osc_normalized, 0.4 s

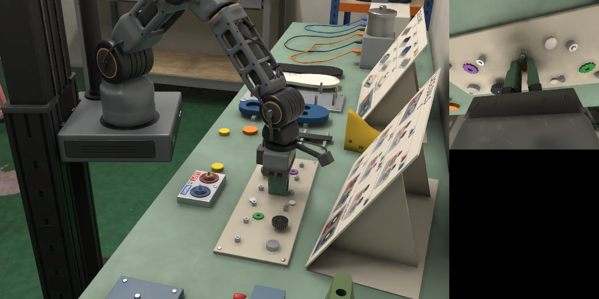R 437 -300 870, 0 0 -100, -27 -96 0, 14. Base. Camera 344 -1276 1469, -2 89 -46, 100 2 -1

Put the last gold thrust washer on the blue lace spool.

[-0.107, -0.011, 0.164, 0.000, 0.000, 0.000, 0.84, 0.000, 0.000, 0.000]
